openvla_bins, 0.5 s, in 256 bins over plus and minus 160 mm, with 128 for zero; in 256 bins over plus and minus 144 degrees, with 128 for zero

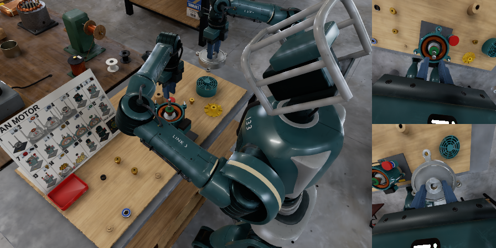R 110 -287 1105, -3 65 76, 59 -60 54, 40. L -60 -114 1001, -3 65 76, 59 -60 54, 24. Base. Camera 979, 3 -65 -76

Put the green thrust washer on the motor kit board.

128 128 128 128 128 128 0 126 155 159 128 128 128 56 128 128 128
